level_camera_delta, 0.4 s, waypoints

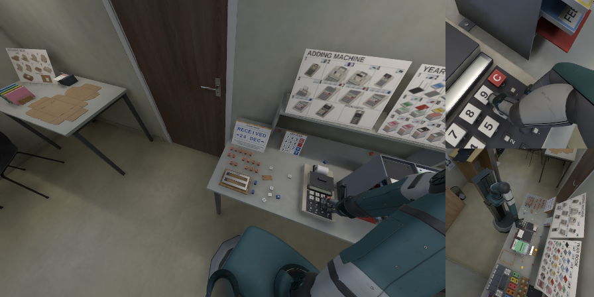R 518 794 216, -38 84 39, 83 50 -26, 0, tips 53 48 116, 20 48 122, 5 37 105. Base. Camera 851, 0 81 59, 100 0 0

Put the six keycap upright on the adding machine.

R500504500500498500500t498500501i500500500m500500500 B500500500
